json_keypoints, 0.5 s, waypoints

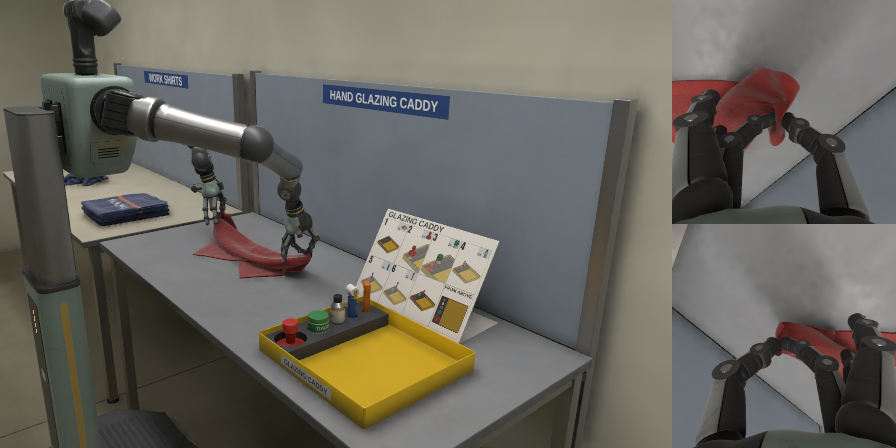R 608 -298 114, 30 5 -95, -83 50 -24, 0, tips 0 -14 144, 23 78 145, 0 3 146, -23 78 145. L 605 282 112, 29 -6 -95, 84 49 23, 1, tips 0 4 144, 23 -78 145, 0 -14 146, -23 -78 145. Base. Camera -455 -1751 772, 61 74 -30, 77 -63 1
{"right": {"points": [571.9, -304.0, 228.3, 616.6, -303.2, 116.5, 599.9, -293.3, 111.7], "thumb": [0.0, -13.5, 143.8], "index": [23.0, 77.6, 145.0], "middle": [0.0, 2.8, 145.9], "ring": [-23.0, 77.6, 145.3]}, "left": {"points": [570.0, 289.1, 226.9, 614.1, 287.2, 114.8, 596.5, 277.1, 110.1], "thumb": [0.0, 4.5, 144.3], "index": [23.0, -77.8, 145.3], "middle": [0.0, -14.0, 146.1], "ring": [-23.0, -78.0, 144.8]}, "base": [0.0, 0.0, 0.000]}

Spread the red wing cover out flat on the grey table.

{"right": {"points": [613.7, -301.8, 174.6, 666.8, -303.5, 66.5, 650.7, -293.3, 60.3], "thumb": [0.0, 11.2, 130.5], "index": [23.0, 78.4, 145.0], "middle": [0.0, -32.8, 118.5], "ring": [-23.0, 77.9, 145.1]}, "left": {"points": [611.4, 287.1, 172.4, 664.3, 286.7, 64.2, 647.9, 276.8, 58.1], "thumb": [0.0, -20.1, 128.4], "index": [23.0, -78.0, 145.3], "middle": [0.0, 25.8, 121.6], "ring": [-23.0, -78.8, 144.6]}, "base": [0.1, -0.2, 0.000]}
